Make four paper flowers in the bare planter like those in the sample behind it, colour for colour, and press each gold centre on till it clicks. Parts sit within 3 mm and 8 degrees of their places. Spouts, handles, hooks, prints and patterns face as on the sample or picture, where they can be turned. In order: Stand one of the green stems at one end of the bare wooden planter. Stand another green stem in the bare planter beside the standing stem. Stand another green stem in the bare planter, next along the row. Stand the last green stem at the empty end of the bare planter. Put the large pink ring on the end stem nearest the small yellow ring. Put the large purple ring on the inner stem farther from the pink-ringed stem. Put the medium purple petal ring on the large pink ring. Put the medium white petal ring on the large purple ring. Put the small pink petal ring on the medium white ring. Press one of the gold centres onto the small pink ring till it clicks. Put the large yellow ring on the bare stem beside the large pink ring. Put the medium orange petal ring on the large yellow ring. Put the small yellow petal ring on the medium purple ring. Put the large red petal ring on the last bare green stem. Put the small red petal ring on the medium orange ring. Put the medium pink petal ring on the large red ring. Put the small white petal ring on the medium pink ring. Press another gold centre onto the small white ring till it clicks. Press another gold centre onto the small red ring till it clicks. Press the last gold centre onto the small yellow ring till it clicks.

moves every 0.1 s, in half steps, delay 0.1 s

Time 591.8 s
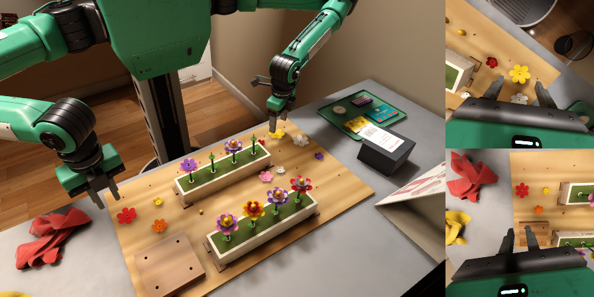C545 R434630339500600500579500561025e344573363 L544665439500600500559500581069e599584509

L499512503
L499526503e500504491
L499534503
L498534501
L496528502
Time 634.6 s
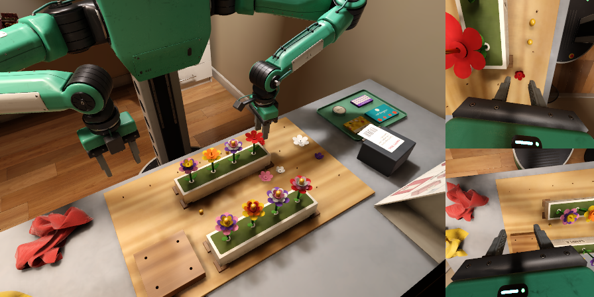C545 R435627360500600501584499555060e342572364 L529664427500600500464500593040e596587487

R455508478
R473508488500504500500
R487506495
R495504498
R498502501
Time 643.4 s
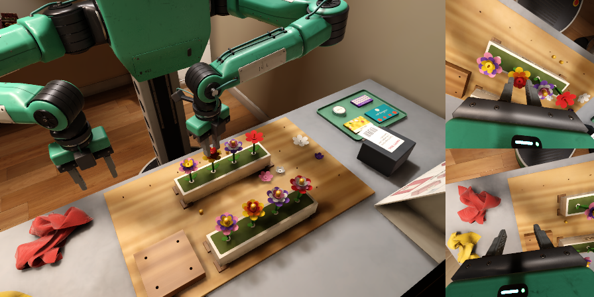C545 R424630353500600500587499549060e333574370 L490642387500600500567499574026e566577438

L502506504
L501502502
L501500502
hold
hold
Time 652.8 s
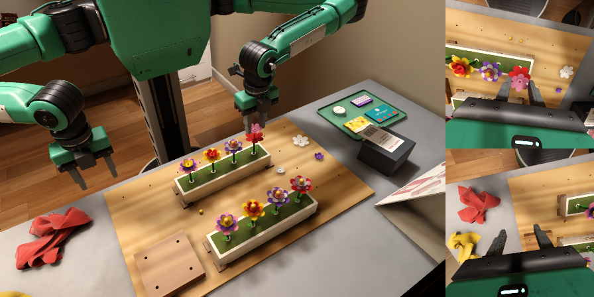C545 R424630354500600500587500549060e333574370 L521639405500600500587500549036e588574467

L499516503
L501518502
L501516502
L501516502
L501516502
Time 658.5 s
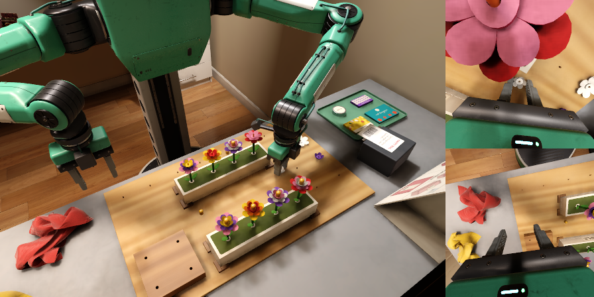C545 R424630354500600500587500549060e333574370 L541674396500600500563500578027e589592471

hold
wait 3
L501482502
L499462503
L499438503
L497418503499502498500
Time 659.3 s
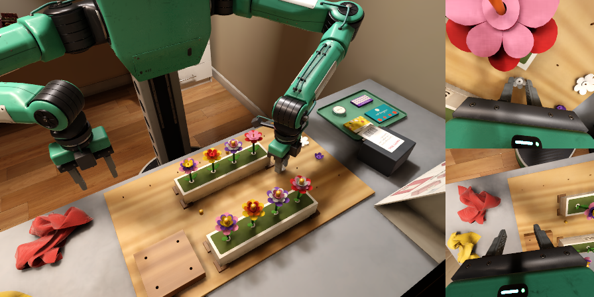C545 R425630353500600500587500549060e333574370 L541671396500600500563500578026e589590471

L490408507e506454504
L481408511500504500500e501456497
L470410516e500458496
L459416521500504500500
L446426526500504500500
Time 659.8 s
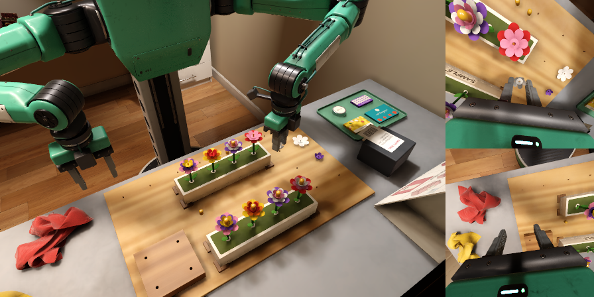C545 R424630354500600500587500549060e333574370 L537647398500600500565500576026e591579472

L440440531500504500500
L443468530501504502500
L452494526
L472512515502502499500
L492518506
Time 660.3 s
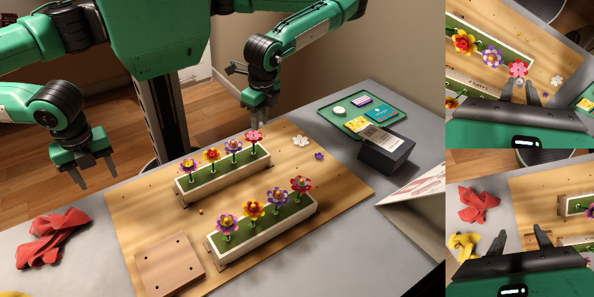C545 R424630354500600500587499549060e333574370 L522635405500600500567500574026e589573469

L499516503
L502510504
hold
hold
hold
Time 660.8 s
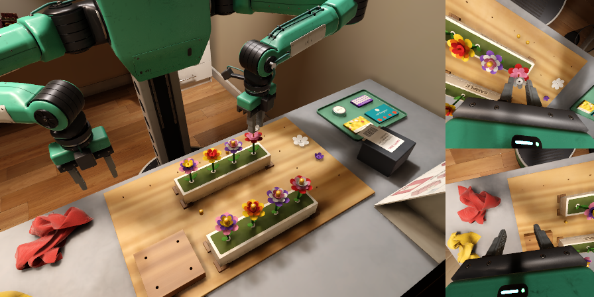C545 R424630354500600500587500549060e333574370 L521638405501600500567499574026e588575468

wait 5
L496504502
L493512503
L495516502e498504495
L498516501
L501514502
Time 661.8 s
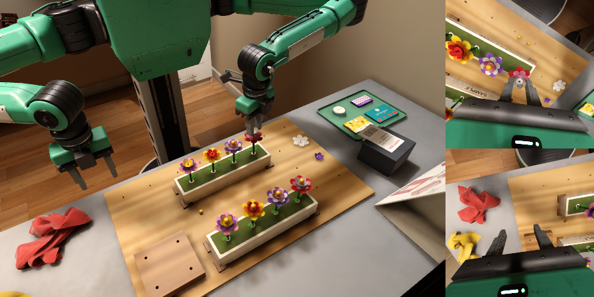C545 R424630354500600500587499549060e333574370 L520641405501600500567499574026e588576467

L503514503
L503512503
L501508502
L501502502
hold
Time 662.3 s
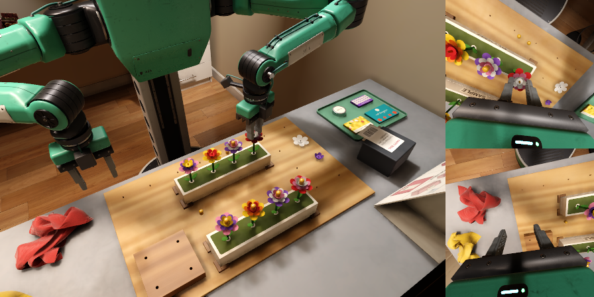C545 R424630354500600500587500549060e333574370 L520644405500600501567499574026e588578467

hold
L501498502498500501510
hold
hold
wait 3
L499478503
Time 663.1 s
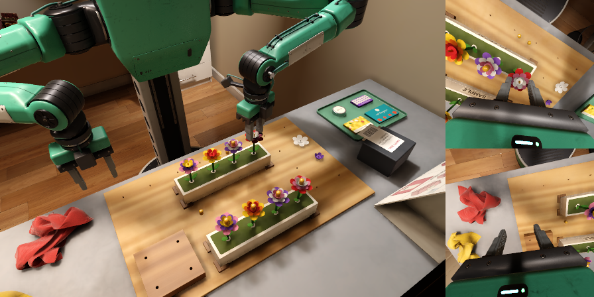C545 R424630354500600500587500549060e333574370 L521644405500600500567500574036e588578467

L495462509500502500487
L479484536500512500500
L458520563500522500500
L452550570500528500500
L460566562500528500500e494534492
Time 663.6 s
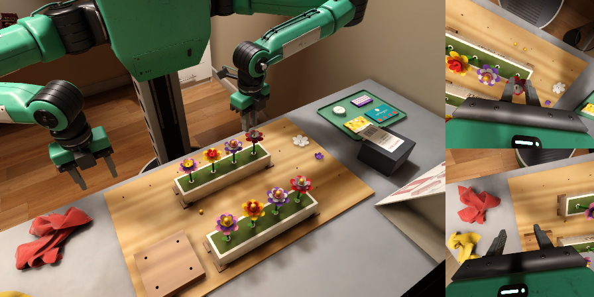C545 R424630354500600500587499549060e333574370 L515642412500600500574500568023e589577468

L471572543501524502500e495536494
L482570528501522502500e492538492
L491554515500514500500e492530492
L499534507500506500500
L499518503
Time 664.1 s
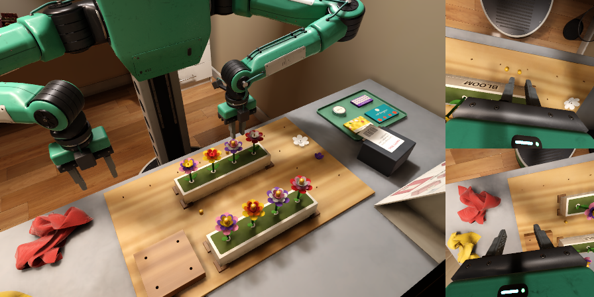C545 R424630353500600500587500549060e333574370 L508661422500600500586500550023e587587466

L501510502
hold
hold
hold
L501518502
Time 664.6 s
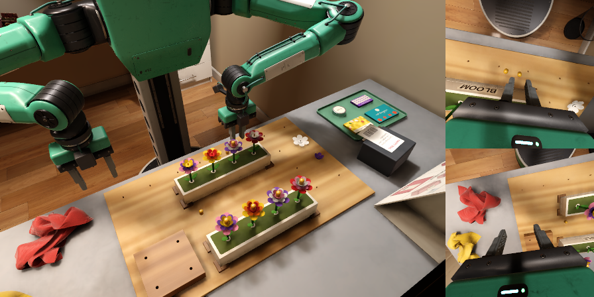C545 R424630354500600500587500549060e333574370 L508664422500600500587500550023e587588466

L501538502
L499542503
L501534502
L501524502
L499512503
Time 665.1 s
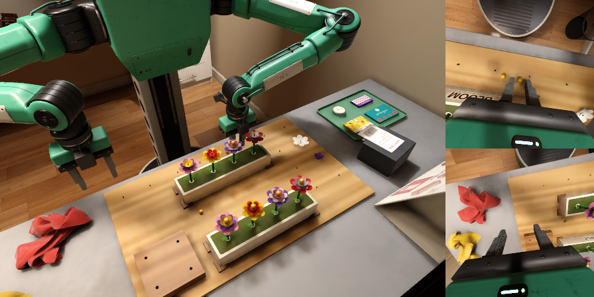C545 R424630353500600500587500549060e333574370 L508673422500600500587500550023e586594466

L499504503
hold
L501498502500500500477
hold
hold
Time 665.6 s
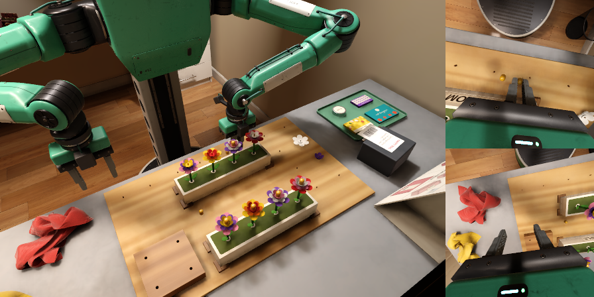C545 R424630354500600500587500549060e333574370 L508674422500600501587500550010e586595466

hold
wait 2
L501480502
L501456502e504472498
L504428498e506454499
L509408491e508442503
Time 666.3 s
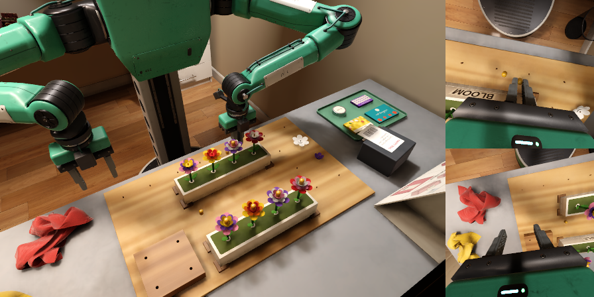C545 R424630354500600500587500549060e333574370 L508667422500600500587500550011e586592466

L514398483
L521400473
L528406464
L532414455
L538436448
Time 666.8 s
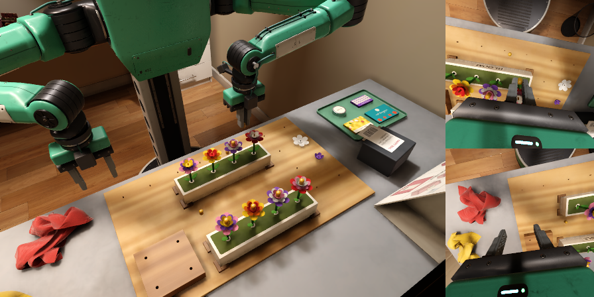C545 R424630354500600500587500549060e333574370 L514640414500600500587500550011e588576467

L539462450
L525494467
L510518489e498502496
L502520499e498504496
L501510502
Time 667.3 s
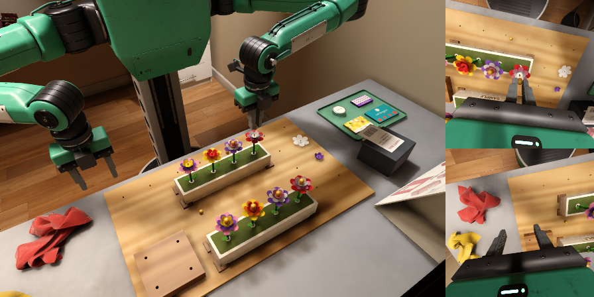C545 R424630353500600500587500549060e333574370 L521636405500600501587500550011e588572467

hold
hold
L499500503
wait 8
L501506502
L502516504
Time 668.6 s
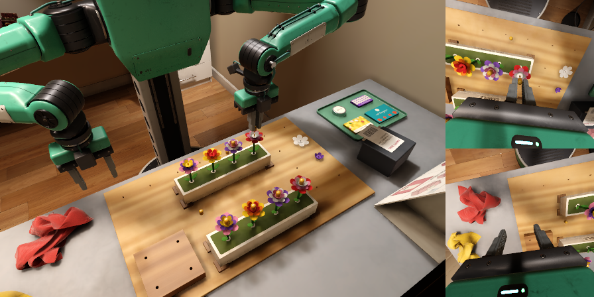C545 R424630354500600500587500549060e333574370 L520637405500600500587500550011e588573467

L500520504
L499518503
L501518502
L502518504
L502518504
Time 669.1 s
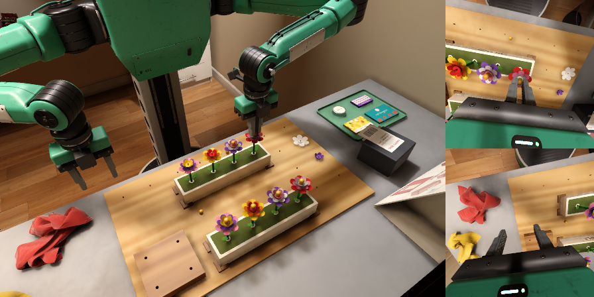C545 R424630354500600500587500549060e333574370 L521642405500600501587500550011e588576467

L502524504
L502530504
L503532503
L503532503
hold
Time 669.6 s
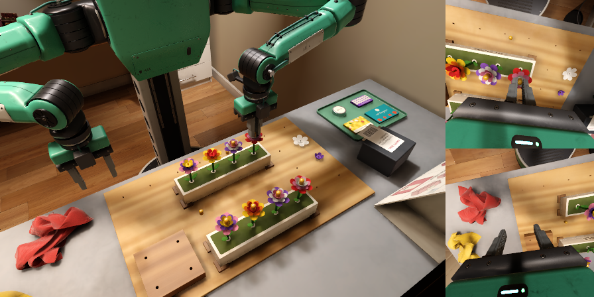C545 R424630354501600500587499549060e333574370 L520643404500600499587500550011e588577467

hold
L502522505
L502514505
L502504505
L502496505
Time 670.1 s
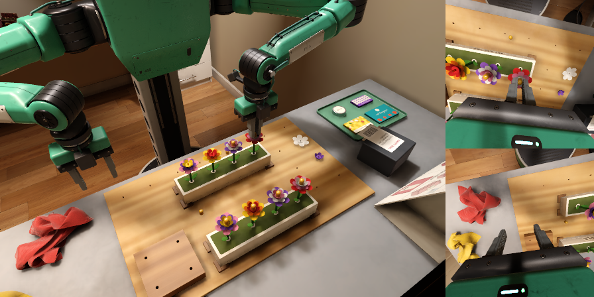C545 R424630353500600500587499549060e333574370 L521643404500600500587500550011e588577467

L500490504
L500488504
L500490504
hold
hold
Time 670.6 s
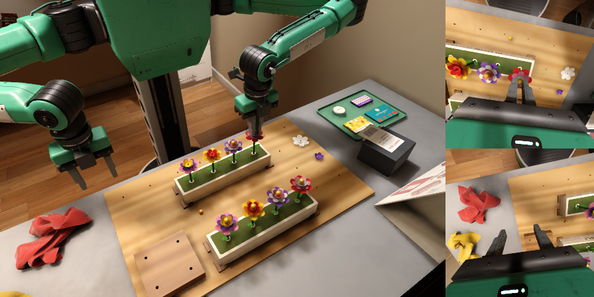C545 R424630354500600500587499549060e333574370 L521641405500600500587500550011e588576467

hold
L501502502497500497509
L501506502494500496500
L499506503
L499504503498502501509
L501502502
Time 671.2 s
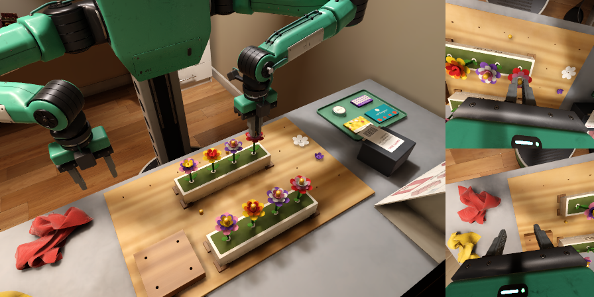C545 R424630354500600500587500549060e333574370 L521642405502600498587500550011e588576467

L501500502500500500500
hold
hold
hold
L501500502500500500510
L501500502500500500508
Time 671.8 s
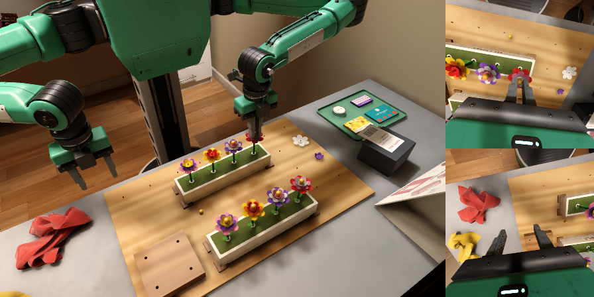C545 R424630354500600500587500549060e333574370 L521643405501600498587500549011e588577467

hold
L499498503
hold
hold
L500480504503500501500e500486500
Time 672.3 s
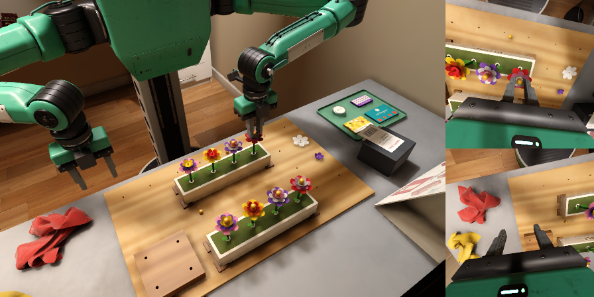C545 R424630354500600500587500549060e333574370 L521643405501600498587500549019e588577467

L494464507503500503500e500476500
L472478521
L446504537502500499503
L436530544
L438546543
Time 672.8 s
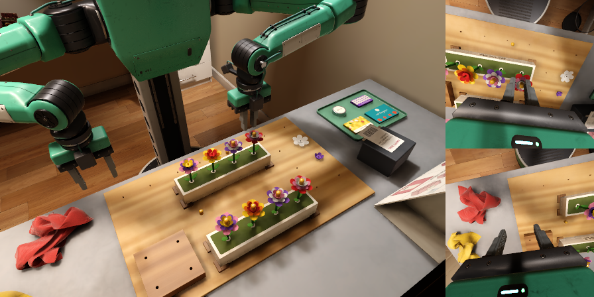C545 R424630354500600500587500549060e333574370 L514639409500600500587500549023e587574465

L443560539
L453568532499500503500
L470566522e486538482
L486558513
L494542507
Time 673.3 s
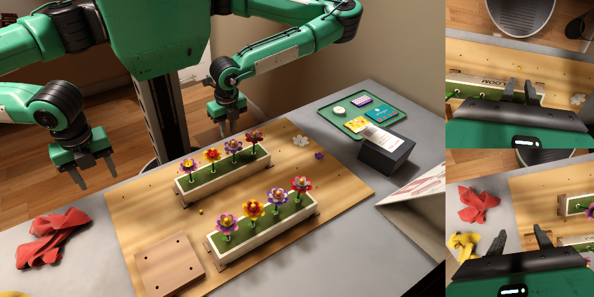C545 R424630353500600500587499549060e333574370 L500656417500600500587500549022e582584457

L498526505
L499514503
L501508502
hold
hold
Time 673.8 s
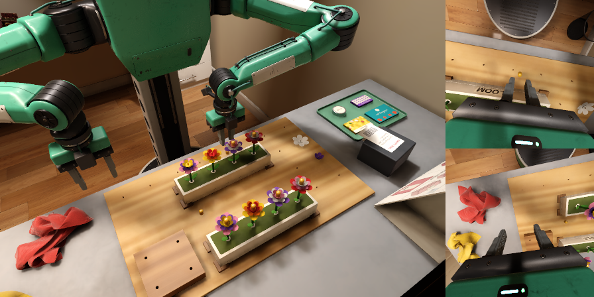C545 R424630354500600500587499549060e333574370 L499663418500600500587500549022e581589456

hold
L501512502
L501526502
L501534502
L501536502
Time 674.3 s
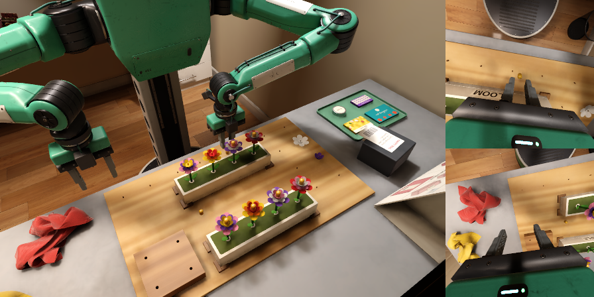C545 R424630354500600500587499549060e333574370 L500667418500600500587500549022e581591456

L501528502
L502518504
L501510502
L501506502
hold
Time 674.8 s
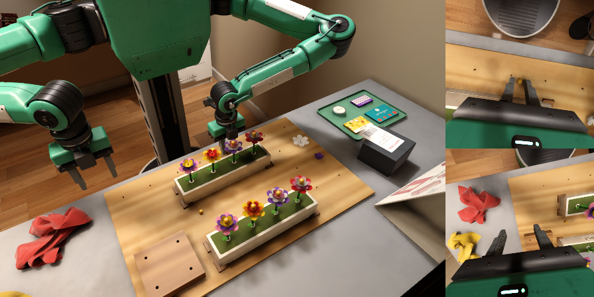C545 R424630354500600500587499549060e333574370 L500674418500600500587500549022e580595456

hold
L501498502500500500477
hold
hold
hold
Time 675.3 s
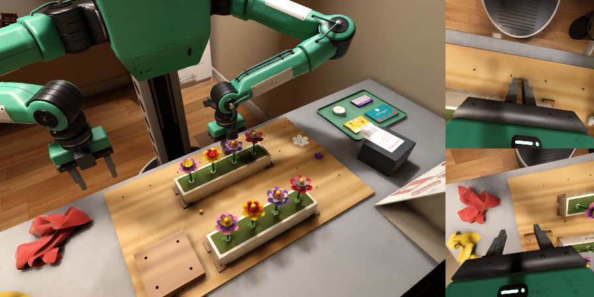C545 R424630353500600500587499549060e333574370 L500674418500600500587500549011e580595456

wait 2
L501482502
L500460500
L498436495e501460493
L494418487e499446487
L490412472
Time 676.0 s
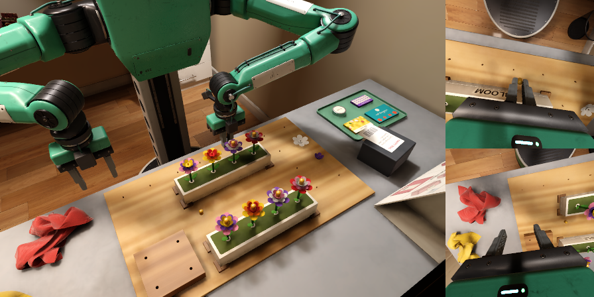C545 R424630354500600500587500549060e333574370 L499663416500600500587500549011e581590456

L486416458
L483420446
L479428439
L474438433
L475446428
